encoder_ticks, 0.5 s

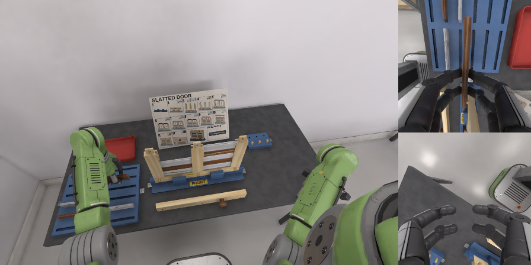R joints 46 -32 64 76 124 134 -42, 300 -463 918, -5 -11 -99, -58 82 -6, 25, tips 18 -20 131, 18 20 131, -18 20 130, -18 -20 131. L joints 11 -16 68 50 135 127 -56, 487 277 911, 0 0 -100, 100 1 0, 4, tips 18 10 146, 18 -10 147, -18 -10 146, -18 10 146. Torso joints 789. Base. Head -9 52. Camera 107 -12 1629, 61 -9 -78, -15 -99 0
2569,1684,2777,2911,3458,3568,1569,25,18,-20,131,18,20,131,-18,20,130,-18,-20,131,2175,1866,2820,2612,3583,3493,1415,4,18,10,146,18,-10,147,-18,-10,146,-18,10,146,789,0,0,2048,1950,2635

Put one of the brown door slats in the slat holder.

2568,1684,2776,2911,3458,3568,1569,25,18,-21,130,18,20,131,-18,19,131,-18,-20,131,2206,1903,2624,2619,3711,3258,1514,0,18,-5,139,18,14,134,-18,12,135,-18,-13,135,789,0,0,2048,1950,2635
